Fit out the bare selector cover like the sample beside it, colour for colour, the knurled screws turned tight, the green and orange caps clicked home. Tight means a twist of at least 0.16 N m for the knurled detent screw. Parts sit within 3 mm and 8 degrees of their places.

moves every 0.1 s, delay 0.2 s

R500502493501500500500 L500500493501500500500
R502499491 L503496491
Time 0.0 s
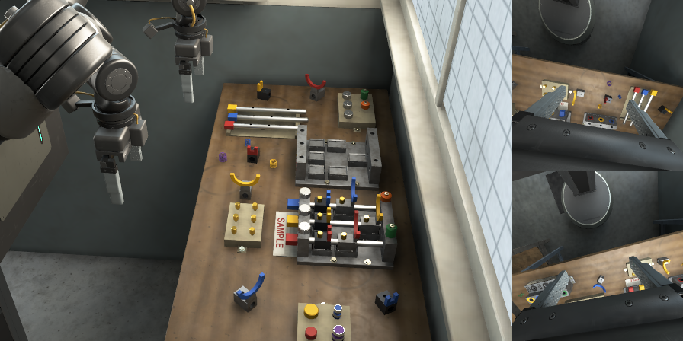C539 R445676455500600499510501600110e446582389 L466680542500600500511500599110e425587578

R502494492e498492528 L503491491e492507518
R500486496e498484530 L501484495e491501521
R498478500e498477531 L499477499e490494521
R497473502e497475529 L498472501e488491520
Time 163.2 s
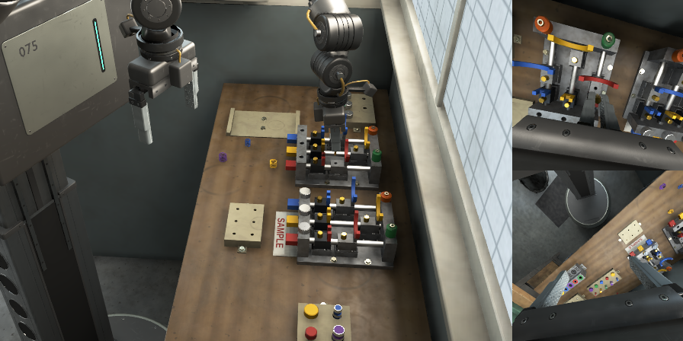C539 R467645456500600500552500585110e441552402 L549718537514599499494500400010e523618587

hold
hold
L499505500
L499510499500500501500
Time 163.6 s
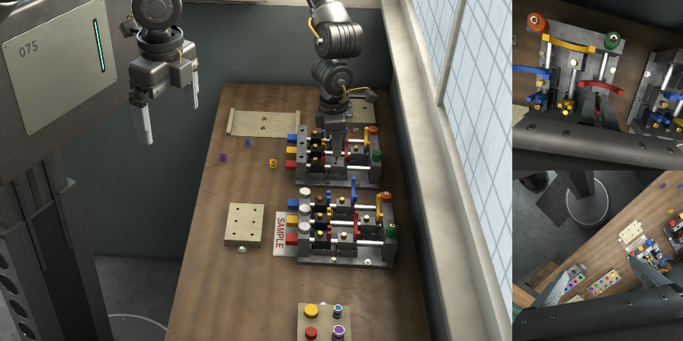C539 R467645456500600500552500585110e441552402 L551723538514599499494500400010e523620586

L499512500
L499511499
L499510500
L499509500
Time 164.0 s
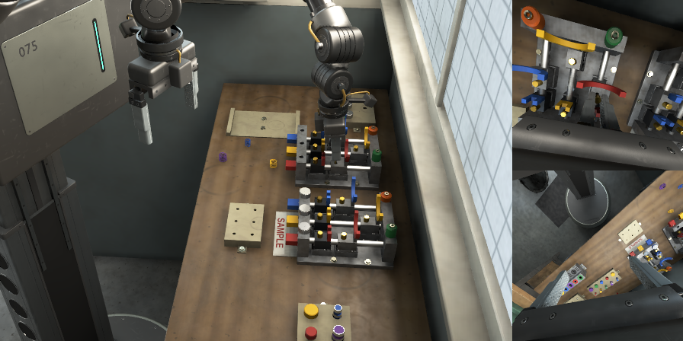C539 R467645456500600500552500585110e441552402 L550726538513599499494500400010e524621585

L499506500
hold
hold
hold
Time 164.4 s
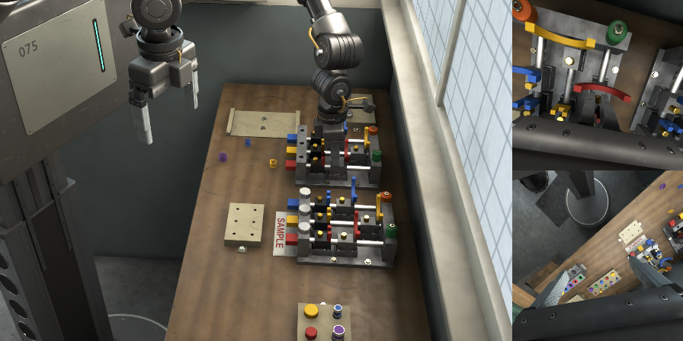C539 R467645456500600500552500585110e441552402 L550730538513599499494500400010e524623584

L500500500500500500513
hold
hold
hold
L499492500
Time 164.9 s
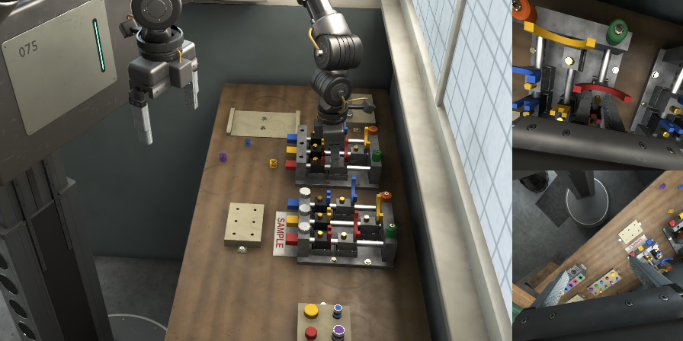C539 R467645456500600500552500585110e441552402 L550730538513599499494500400021e524623584

L500480500
L501467506499495500500
L503458516498487501500e487482521
L506460529497477502503
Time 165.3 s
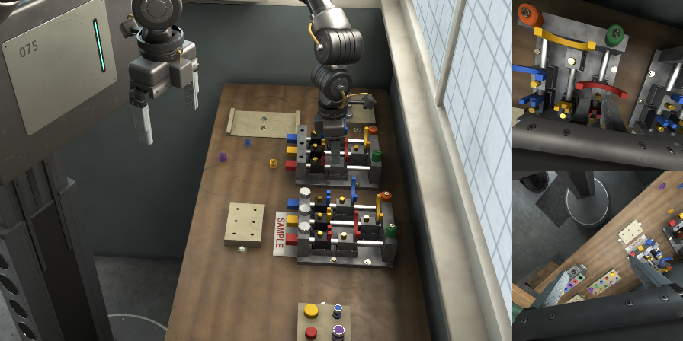C539 R467646456500600500552500585110e441552402 L550725539513599499495500400023e524622585

L509471541497468502500
L511485550497462503503
L512495553496459503500
L512499554496458503500
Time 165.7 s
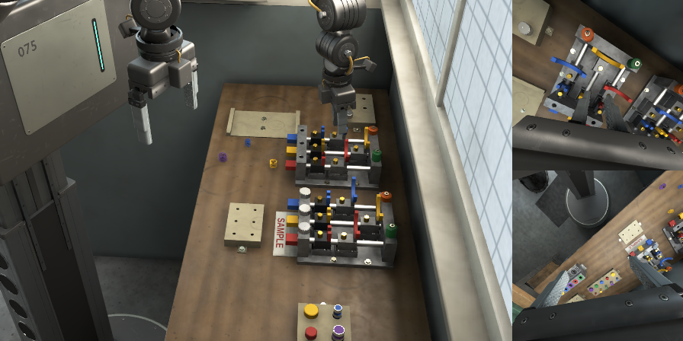C539 R466645456500600500552500585110e442552402 L553711551512599499529496404029e516616596

L511500554497457502500
L511499553498458502504
L511499554498458502500
L512499553498458503500
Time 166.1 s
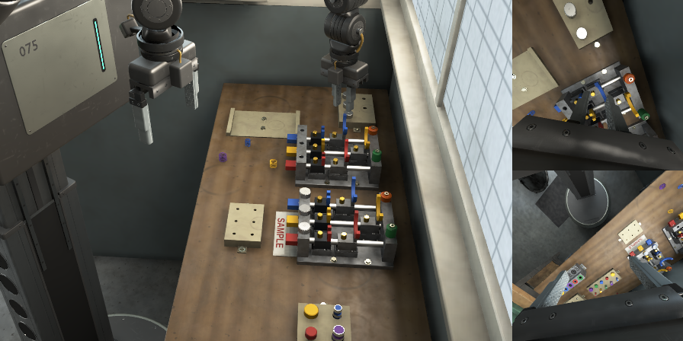C539 R467646456500600500552500585110e441552402 L557711573508600499578493437033e507618605

L512500554498458503500
L512500553499458502504
L511500554499458502500
L511503552500458502500
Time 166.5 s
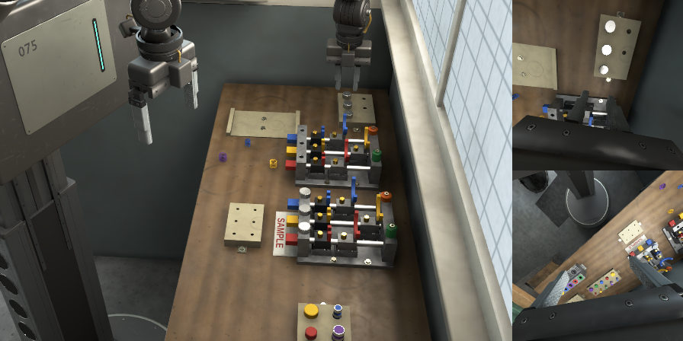C539 R467645456500600500552500585110e441552402 L561711595504600499600496492037e503619608

L511509552500459502500
L510520546501464502503e525509475
L509534537501471501500
L507540523501482501500
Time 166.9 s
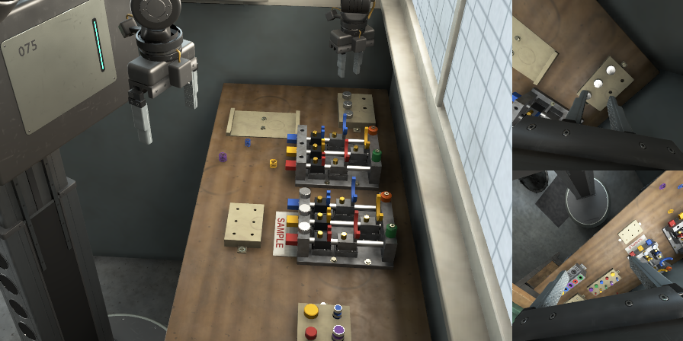C539 R467645456500600500552500585110e441552402 L564712614501600499591499542037e507620605

L502539512501491500500
L500528503
L499514500
L499503500500501500500
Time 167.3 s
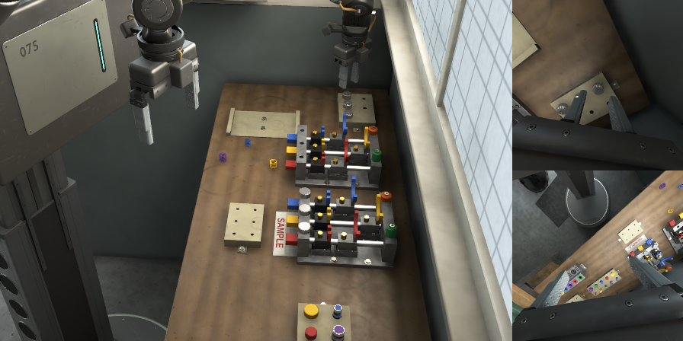C539 R467646456500600500552500585110e441552402 L567728625500600500574500567040e516630594

hold
hold
L501509499500500500497
L501518500
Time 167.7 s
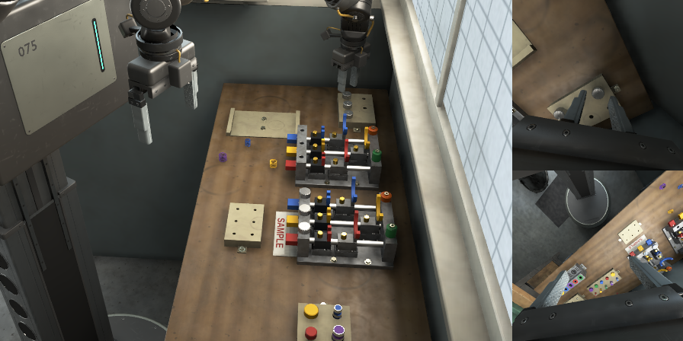C539 R466645456500600500552500585110e441552402 L566730625500600500575500567040e517633593

L500520500
L499514500
L499507500
hold
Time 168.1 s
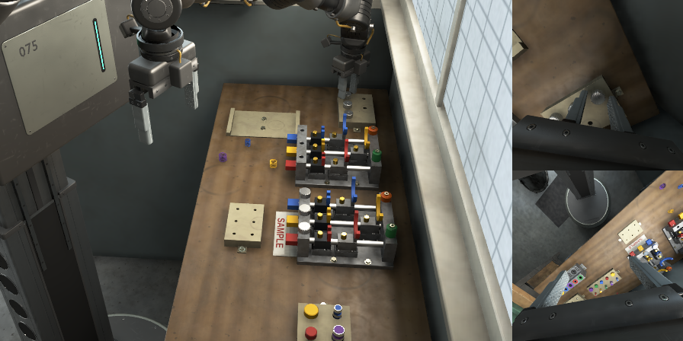C539 R467646456500600500552500585110e441552402 L567736625499600500575500567037e518639590

hold
L500499500500500499463
hold
L500499500500500500500
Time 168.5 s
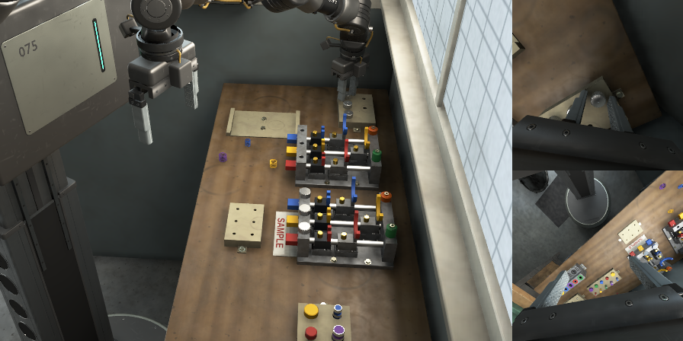C539 R467645456500600500552500585110e441552402 L566737625500600500575500567037e518641589

hold
L500497499
L499486499
L498473497500499500500
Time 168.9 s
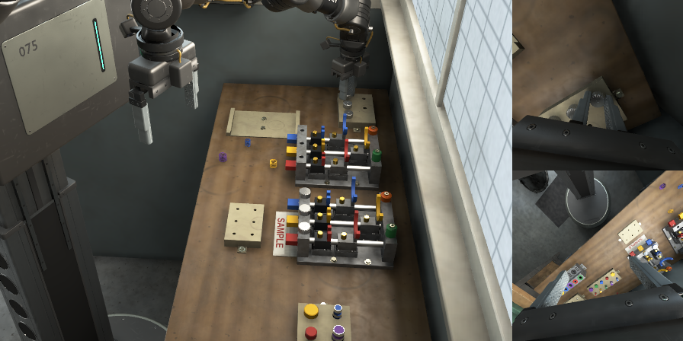C539 R467645456500600500552500585110e441552402 L567737625500600500575500567025e518640589

L493462489500496500500
L486458479500492500500
L477466468500488500500
L472479460500485500500
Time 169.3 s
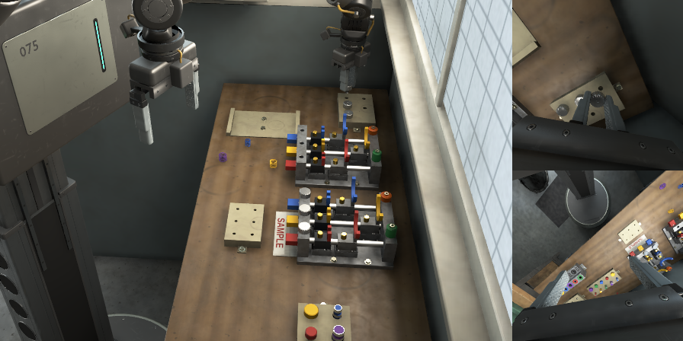C539 R467646456500600500552500585110e441552402 L565726623500600500572500569025e515630595

L470490455500484501500
L469496452499483501500
L469500451499482501500
L468501451499481500500
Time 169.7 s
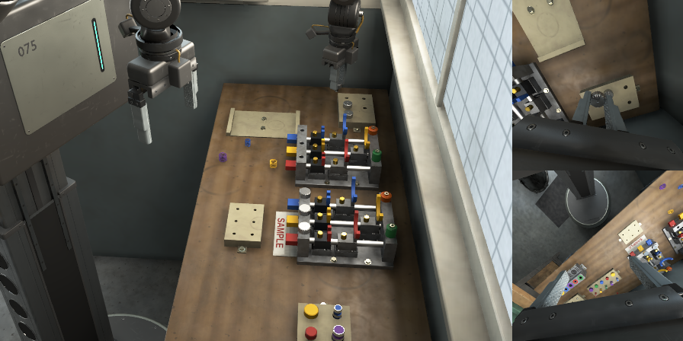C539 R466645456500600500552500585110e441552402 L556719609501600501559499581025e502621609

L468501452499482500500
L467501452499482501500
L468500452499482501500
L469501453500483501500
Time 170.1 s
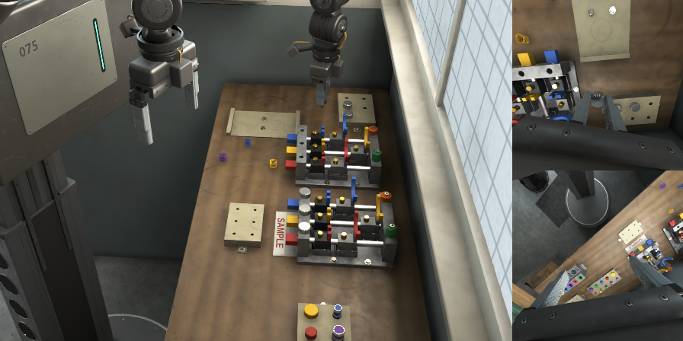C539 R467646456500600500552500585110e441552402 L545719589501600501537499593025e497620613

L475505462500486501500
L481508472500490501500
L489506485499494501500
hold
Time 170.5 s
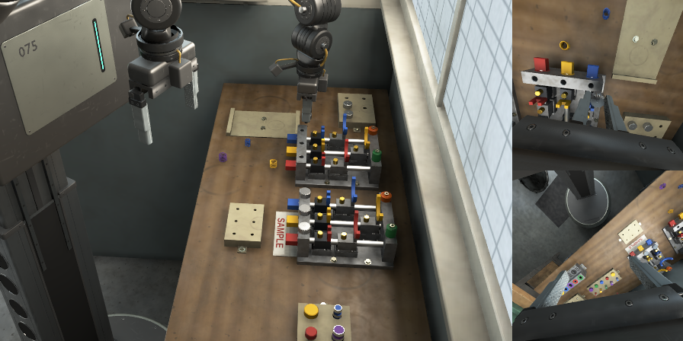C539 R467645456500600500552500585110e441552402 L533720570500600501513499599025e499620611

hold
hold
hold
L501504500500500499500
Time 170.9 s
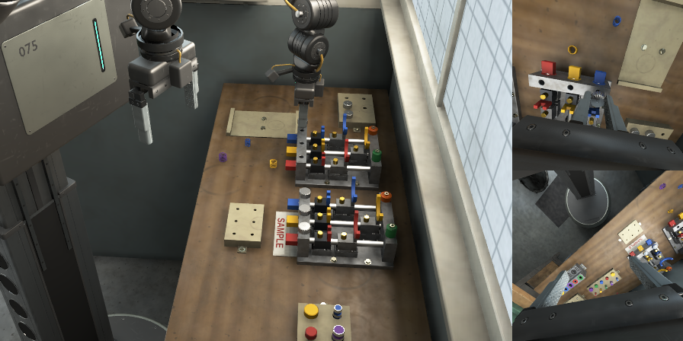C539 R467645456500600500552500585110e441552402 L531721568500600500510500600025e501621610

L501509501
L500511501
L499509500501505500500
L500505500501525500500
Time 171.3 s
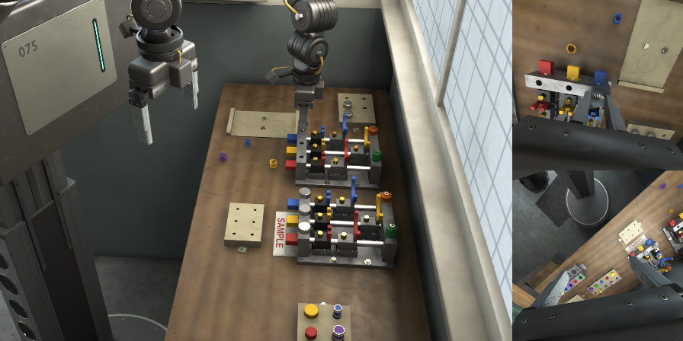C539 R467645456500600500552500585110e441552402 L531722568500600500510500600025e501621610

L500502500500547500500
L500501500500560500500
L500501500500563500500
L500501500500564500500
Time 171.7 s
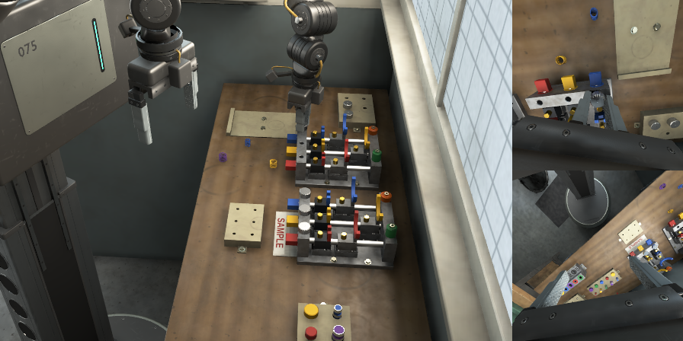C539 R466645456500600500552500585110e441552402 L531725568500600500550499586025e502622609

L500501500500564500500
L500501500500565500500
L501501500500564500500
L501501500500565501500
